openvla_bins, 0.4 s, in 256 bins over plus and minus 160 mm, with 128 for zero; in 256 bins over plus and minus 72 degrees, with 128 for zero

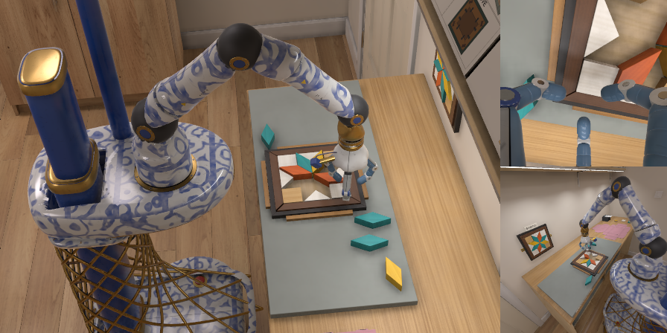R 249 50 1848, 6 71 70, 22 -70 68, 47, tips 0 -32 133, 27 16 132, -27 16 133. Base. Camera 2230, -7 -70 -71

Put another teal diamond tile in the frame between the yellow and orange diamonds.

163 171 97 129 120 120 84 128 128 128 128 128 128 128 128 128 128 128 128
